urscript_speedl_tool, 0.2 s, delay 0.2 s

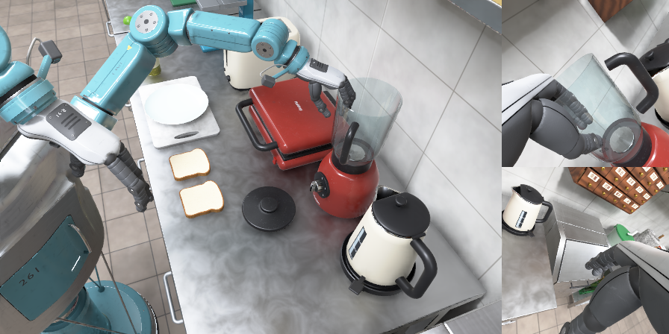R -197 424 345, 0 100 0, 91 0 -43, 96, tips 15 -12 123, 21 106 124, 4 106 125. L 197 585 695, 32 94 -12, -91 34 23, 19, tips 14 -29 125, 17 -63 124, 3 -64 126. Camera 882, 0 75 67, 100 0 0

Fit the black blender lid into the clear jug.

speedl(in_tool([0.000, 0.000, 0.000, 0.00, 0.00, 0.00]), a=5) # right
rq_move(0) # right
set_thumb([0.000, 0.000, 0.000]) # right
set_index([0.000, 0.000, 0.000]) # right
set_middle([0.000, 0.000, 0.000]) # right
speedl(in_tool([0.007, -0.030, -0.103, 0.00, 0.00, 0.00]), a=5) # left
rq_move(88) # left
set_thumb([0.001, 0.024, 0.000]) # left
set_index([0.002, -0.014, 0.006]) # left
set_middle([-0.004, -0.044, 0.004]) # left
